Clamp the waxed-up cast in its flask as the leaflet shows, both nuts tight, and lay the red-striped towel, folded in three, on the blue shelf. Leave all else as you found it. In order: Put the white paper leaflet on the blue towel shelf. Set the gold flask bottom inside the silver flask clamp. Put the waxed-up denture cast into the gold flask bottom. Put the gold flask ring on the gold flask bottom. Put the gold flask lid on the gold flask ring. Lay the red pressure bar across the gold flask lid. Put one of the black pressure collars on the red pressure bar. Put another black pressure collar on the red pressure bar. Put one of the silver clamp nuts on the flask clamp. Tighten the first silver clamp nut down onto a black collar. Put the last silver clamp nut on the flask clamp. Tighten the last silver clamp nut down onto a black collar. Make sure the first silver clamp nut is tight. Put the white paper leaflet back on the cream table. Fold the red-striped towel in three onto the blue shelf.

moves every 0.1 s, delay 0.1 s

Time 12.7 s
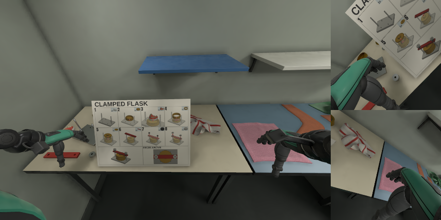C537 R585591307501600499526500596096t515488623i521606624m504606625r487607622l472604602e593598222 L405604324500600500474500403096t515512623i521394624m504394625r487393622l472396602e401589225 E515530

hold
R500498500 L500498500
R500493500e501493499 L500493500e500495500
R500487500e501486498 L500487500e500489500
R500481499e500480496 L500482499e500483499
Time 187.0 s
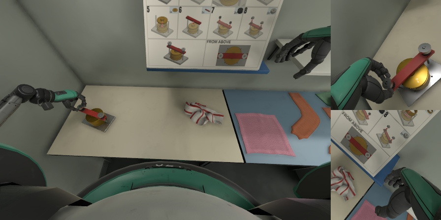C556 R601559333500600500486500599065t515507624i521586626m504586625r487587622l472589609e624561245 L384634346500600499453499412026t514475625i523434625m505435625r490458556l478459552e386568246 E502555

L500499500501452500500i500499500m500498500
L499499501501449501500e524531490
L499498501500446501500
L499498501501445501500m500501499
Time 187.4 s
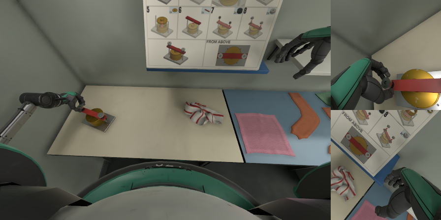C556 R601559333500600500486500599065t515507624i521586626m504586625r487587622l472589609e624561245 L385634346501600499520499402029t515476625i523432625m506431625r490458556l478459552e392577238 E502555

L499498500501445501500
L499499500500445501500
L499499500500445501500m500501500
L499499500500445501500
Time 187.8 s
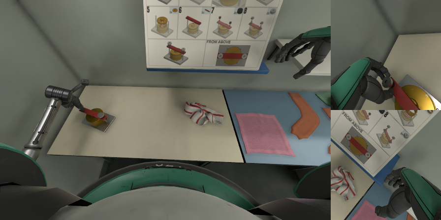C556 R601559333500600500486500599065t515507624i521586626m504586625r487587622l472589609e624561245 L385634346501600500584499445029t515476625i524432625m506432624r490458556l478459552e407590247 E502555

L500499500499445501500i500499500m500499501r500500503l501500502
L500499500499445501500e529493553
L500499500499450501500r500500503
L500499500499469501500r500500503l500500502
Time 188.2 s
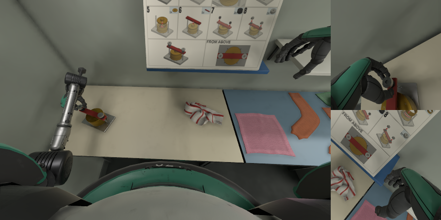C556 R601559333500600500486500599065t515507624i521586626m504586625r487587622l472589609e624561245 L385634346501600500599499511029t515476625i524432625m506432625r490458558l478459553e421592266 E502555

L500499500500488501500r500500504
L500499499500498501500m501499500l501502503
Ll501502503
L500500499500501500500t500496500i500503500m501504500r500501504l501502504
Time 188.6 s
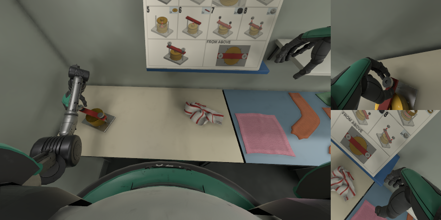C556 R601559333500600500486500599065t515507624i521586626m504586625r487587622l472589609e624561245 L385634346500600500588500547030t515476625i524431625m506431625r490458562l478459555e424589274 E502555

L499500500500504500500t500494500i500504500m500505500
L499500500500512500500i500505500m500505500l500500502
L499499500500529500500t500498500i500501500m500501500
L499500500500545500500t500492498i500502499m500503498r500500499l500499499e476510456
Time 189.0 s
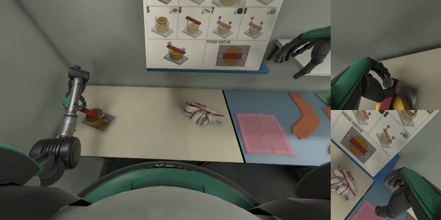C556 R601559333500600500486500599065t515507624i521586626m504586625r487587622l472589609e623561245 L385634346500600500592500540025t515473625i524433626m506434626r490459566l479461559e423590272 E502555

L500500499500553500500t500485495i499505498m500506497r500500497l500500497
L500499499500554500500t501482494i499508498m499508497l501500497
L500498500501554500500r500500497l501500497
L500498501501555500500t500484495i499509498m500508497r500500497l501499497e463482459
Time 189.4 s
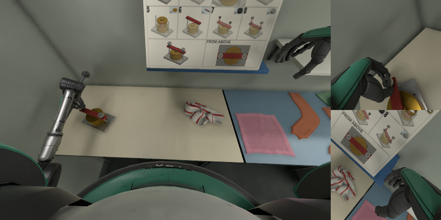C556 R601559333500600500486500599065t515507624i521586626m504586625r487587622l472589609e624561245 L385634346500600499596500471022t516471624i524433625m506435625r490459564l479461557e413592254 E502555

L501498501501555500500m500508497
L501498501501554499500r500500497l500500498
L502498501500553499500r500500497l500500498
L502498500500552499500
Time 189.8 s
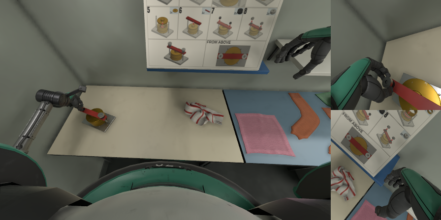C556 R601559333500600500486500599065t515507624i521586626m504586625r487587622l472589609e624561245 L385634346500600499546499411021t515471624i524434625m506435625r490459561l479460554e398583240 E502555

L502498500500549499500r500499497l500499498
L502498501501546499500
L501498501501546499500
L501498500500547499500t502483495r499499499l500499499
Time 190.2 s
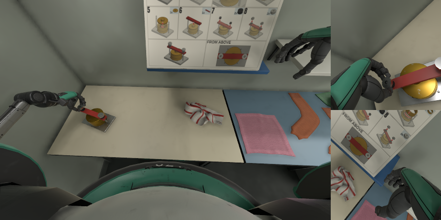C556 R601559333500600500486500599065t515507624i521586626m504586625r487587622l472589609e624561245 L385634346499600499477499403022t514471624i524435625m506435625r491459557l479460552e387570242 E502555

L502498501501540499500
L503498501501522499500
hold
L502497500500501500500m500505498r500499499
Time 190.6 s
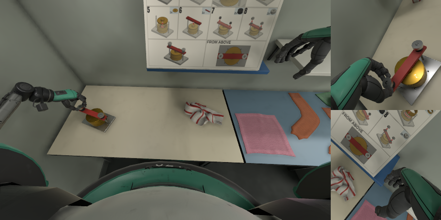C556 R601559333500600500486500599065t515507624i521586626m504586625r487587622l472589609e624561245 L385634346500600500431500427022t515472624i524435625m506436625r490458556l478459551e389571252 E502555

hold
L502498500
L502498500500498500500t501490498i499504499m500503499
L502498500500494500500t500499500i500501500m500501500
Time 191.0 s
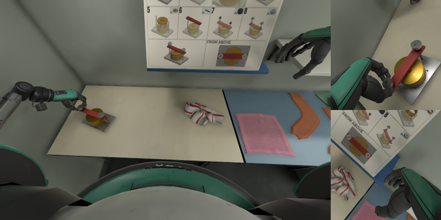C556 R601559333500600500486500599065t515507624i521586626m504586625r487587622l472589609e624561245 L385634346500600500430500428022t515472624i524435625m506436625r490457556l478458551e389571253 E502555

L502499500500484501500t500501500i500499500m500499500
L502500499500467501500t500501500i500498500m500498500
L503500499500455500500t501501500i500497500m500497500e502510467
L502499499501451500500t501501500i500497500m500497500e513522471
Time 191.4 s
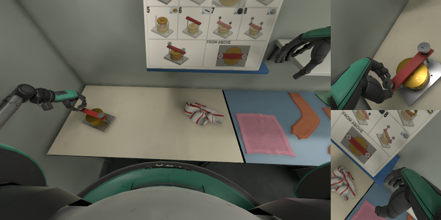C556 R601559333500600500486500599065t515507624i521586626m504586625r487587622l472589609e624561245 L384634346499600499450499413026t514475625i524434625m506435625r490457556l478458551e387570247 E502555

L500499500501451500500
L499499500501449500500e524528490
L499500500500446501500
L498499500500445501500
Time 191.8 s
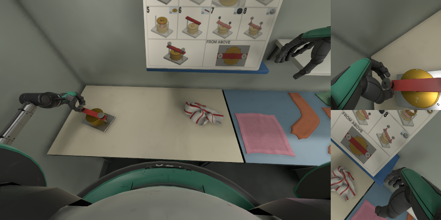C556 R601559333500600500486500599065t515507624i521586626m504586625r487587622l472589609e624561245 L385634346501600499518499402030t515476625i524432625m506431625r490457556l478458551e394580238 E502555

L499498500501445501500
L499499500501444501500m500501499
L500499500500444501500
L500499500499445501500m500499500r500502503l500501501
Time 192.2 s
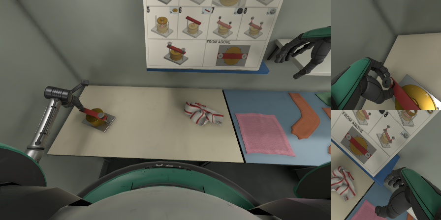C556 R601559333500600500486500599065t515507624i521586626m504586625r487587622l472589609e624561245 L385634346501600500583499444030t515476625i524431625m506432625r490457556l478458551e409592246 E502555

L499500500499445501500r500503503e530500549
L499500500500445501500l500501501
L500499499500448502500r500500502l500500502
L501499499499467501500r500500502l501501505
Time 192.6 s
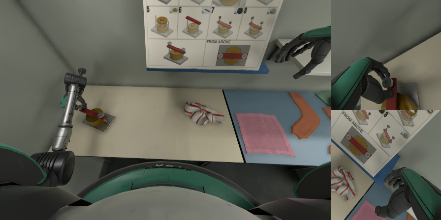C556 R601559333500600500486500599065t515507624i521586626m504586625r487587622l472589609e624561245 L385634346501600501598499519030t515476625i524431625m506431625r490460558l478460552e422593266 E502555

L500499499499487501500i500499500r500499504l500500504
Lr500500504l500500502
Ll500500502
Lr500500502
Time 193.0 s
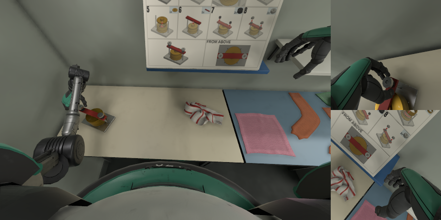C556 R601559333500600500486500599065t515507624i521586626m504586625r487587622l472589609e624561245 L385634346500600500588500547031t515476625i524431625m506431625r490459562l478460556e426590274 E502555

L500500500r500500502
L500500500500502500500t500493499i500504500m501504500r500500502l501501502
L500500500500505500500r500500502l501501502
L499500499500518500500i500504500m500504500
